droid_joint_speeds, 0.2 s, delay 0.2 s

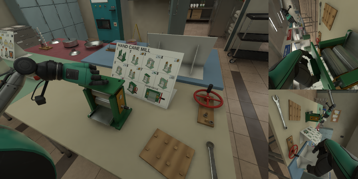R joints 98 100 -83 119 137 -47 -116, 470 -298 1081, 80 16 -58, -20 98 1, 26, tips 15 19 124, 15 76 125, 6 43 74, -10 40 66, -21 39 60. L joints -21 50 49 126 102 -65 -103, 434 367 1032, 84 3 -55, -4 100 -1, 31, tips 17 -21 124, 18 -89 124, 6 -45 63, -10 -43 56, -22 -42 51. Torso joints 244. Base. Head 26 33. Camera 136 40 1306, 68 36 -64, 43 -90 -5

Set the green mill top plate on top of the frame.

[0.00, 0.00, 0.00, 0.00, 0.00, 0.00, 0.00, 0.73, 0.000, 0.000, 0.000, 0.000, 0.000, 0.000, 0.000, 0.000, 0.000, 0.000, 0.000, 0.000, 0.000, 0.000, 0.000, 0.00, -0.01, 0.00, 0.00, 0.00, 0.00, 0.00, 0.84, 0.000, 0.000, 0.000, 0.000, 0.000, 0.000, 0.000, 0.000, 0.000, 0.000, 0.000, 0.000, 0.000, 0.000, 0.000, 0.000, 0.000, 0.000, 0.00, 0.00, 0.00]
